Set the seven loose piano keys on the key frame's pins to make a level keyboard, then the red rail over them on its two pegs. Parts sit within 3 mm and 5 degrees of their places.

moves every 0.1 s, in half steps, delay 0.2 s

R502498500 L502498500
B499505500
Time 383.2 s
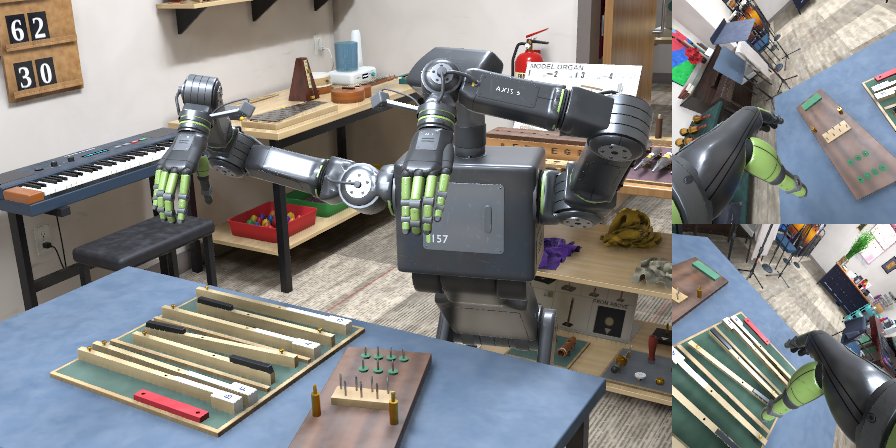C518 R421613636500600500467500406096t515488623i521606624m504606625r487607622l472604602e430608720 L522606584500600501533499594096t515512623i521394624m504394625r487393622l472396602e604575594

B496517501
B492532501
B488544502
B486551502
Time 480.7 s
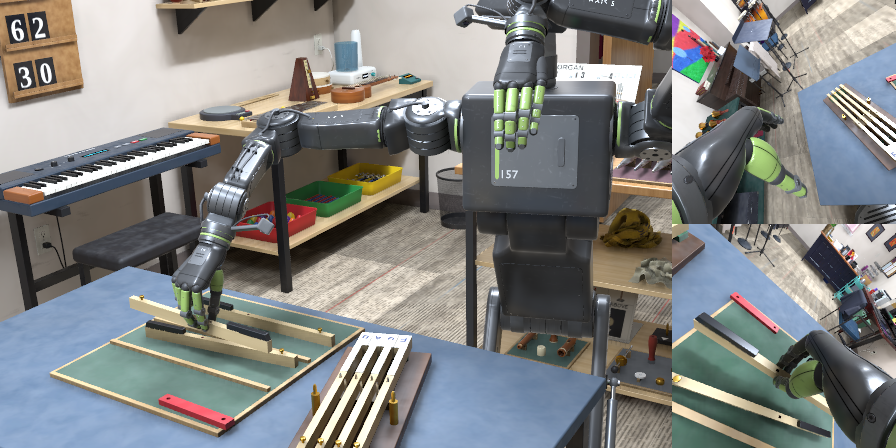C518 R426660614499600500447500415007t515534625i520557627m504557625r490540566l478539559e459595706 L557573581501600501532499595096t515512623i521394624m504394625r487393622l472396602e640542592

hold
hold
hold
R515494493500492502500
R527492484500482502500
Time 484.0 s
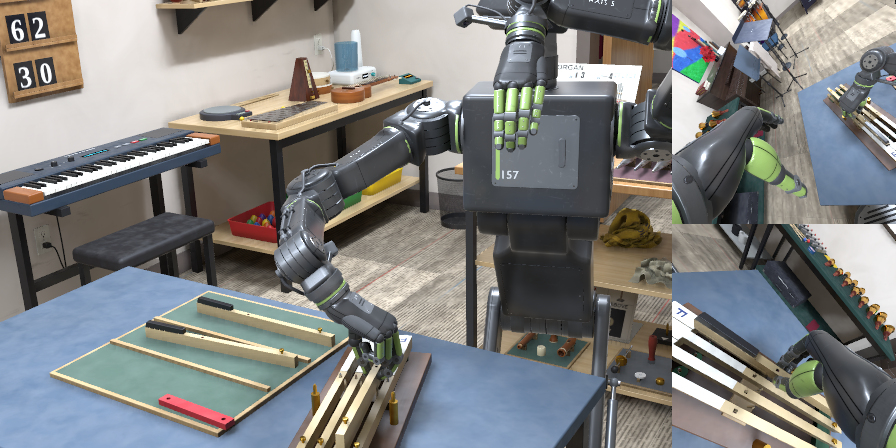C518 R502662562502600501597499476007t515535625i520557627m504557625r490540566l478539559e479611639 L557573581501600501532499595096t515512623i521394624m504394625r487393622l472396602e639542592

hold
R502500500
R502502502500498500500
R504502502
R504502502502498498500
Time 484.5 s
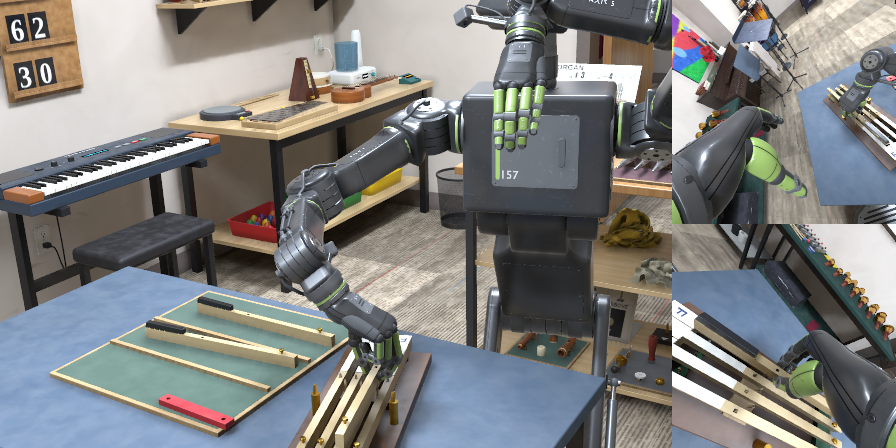C518 R502663562502600500597499476007t515535625i520557627m504557625r490540566l478539559e479611639 L557573581501600501532499595096t515512623i521394624m504394625r487393622l472396602e639542592

R502502502
R502504502502500500500
R502506502502500500500
R502506500
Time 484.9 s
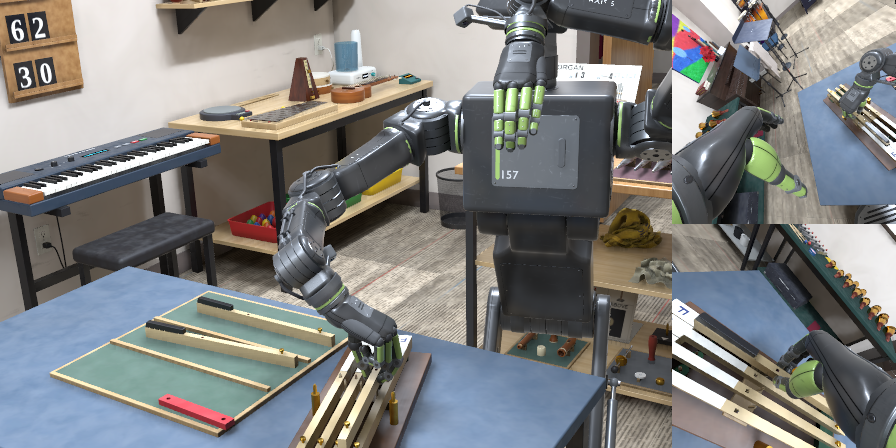C518 R502664563503600502597498477007t515535625i520557627m504557625r490540566l478539559e480612638 L557573581501600501532499595096t515512623i521394624m504394625r487393622l472396602e639542592

R502502500502500500500
hold
hold
hold
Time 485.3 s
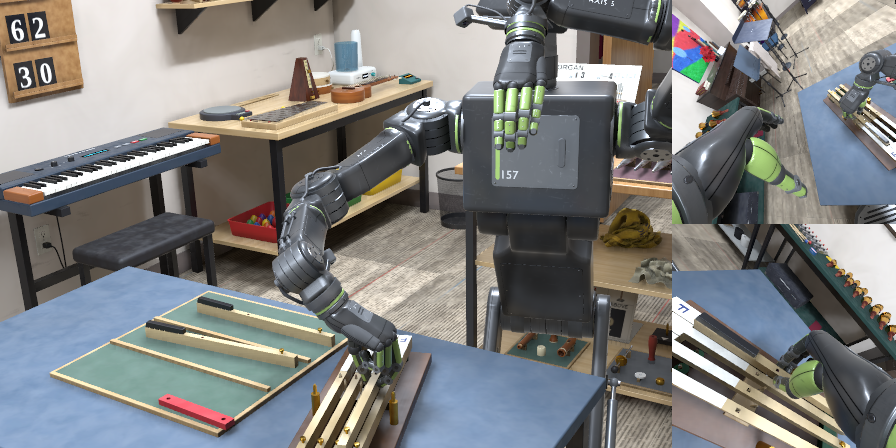C518 R502665562503600503597498477007t515535625i520557627m504557625r490540566l478539559e481612637 L557573581501600501532499595096t515512623i521394624m504394625r487393622l472396602e639542592

R502496502
hold
hold
hold
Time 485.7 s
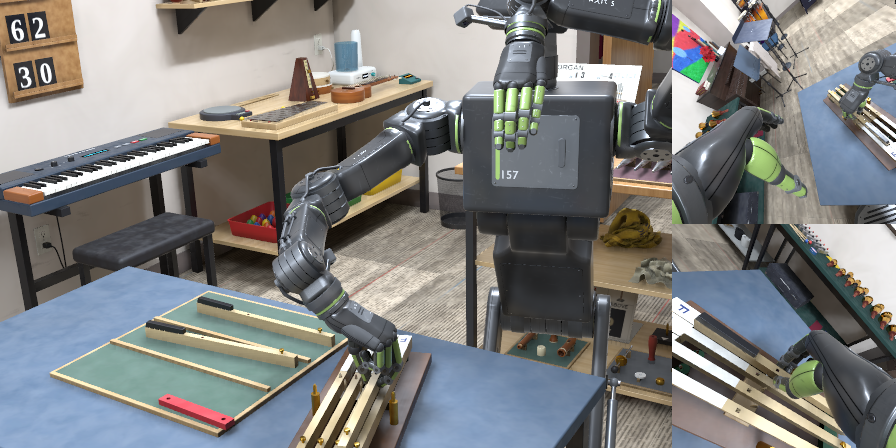C518 R502665562503600503597498477007t515535625i520557627m504557625r490540566l478539559e481612637 L557573581501600501532499595096t515512623i521394624m504394625r487393622l472396602e639542592

R502496502498500500500
hold
R504498502
R504498504496502502500e492496505
R504498504494502502500
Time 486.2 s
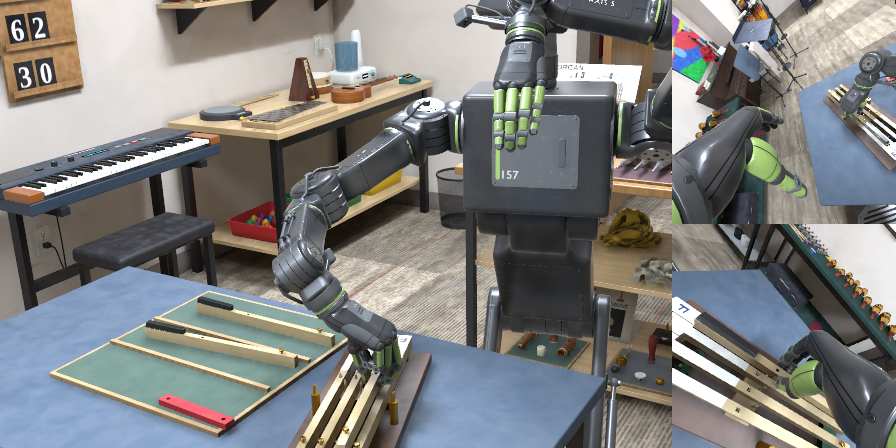C518 R501665562503600503597498477007t515535625i520557627m504557625r490540566l478539559e481612637 L557573581501600501532499595096t515512623i521394624m504394625r487393622l472396602e639542592

R502496504494500502500
R504498504494500502500
hold
R502496502498500500500
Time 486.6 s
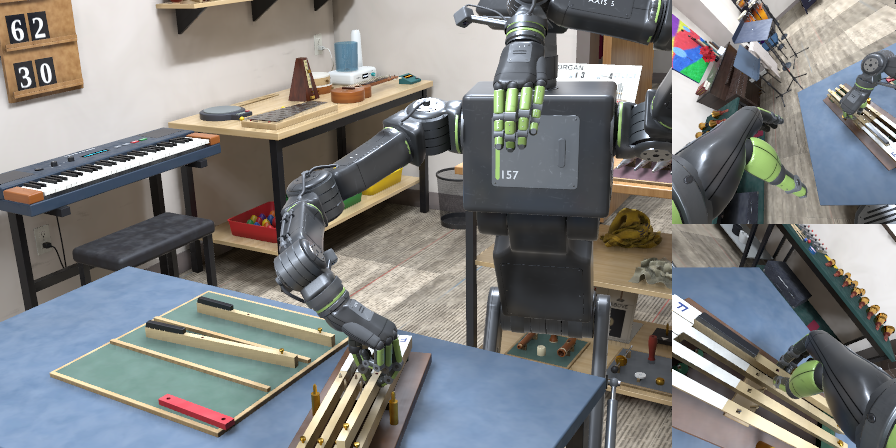C518 R502665563502600499597498477007t515535625i520557627m504557625r490540566l478539559e478612640 L557573581501600501532499595096t515512623i521394624m504394625r487393622l472396602e639542592

hold
hold
hold
hold
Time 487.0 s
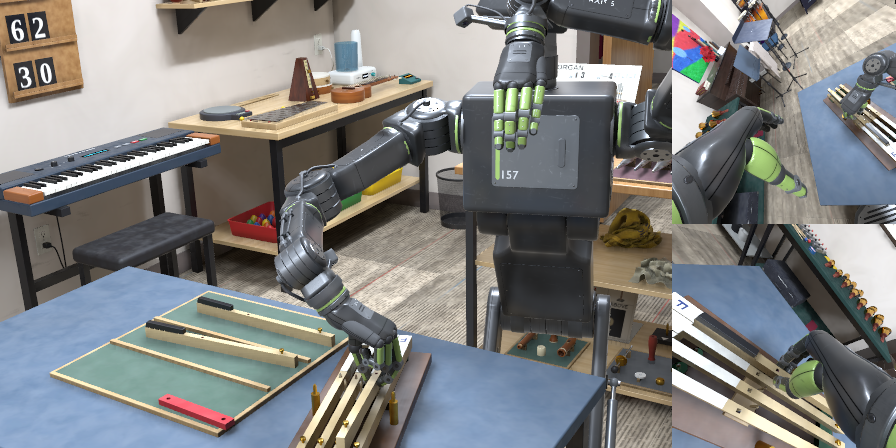C518 R502665563502600497597498477007t515535625i520557627m504557625r490540566l478539559e478612640 L557573581501600501532499595096t515512623i521394624m504394625r487393622l472396602e639542592

hold
R502498502
hold
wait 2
R502498502500500502500
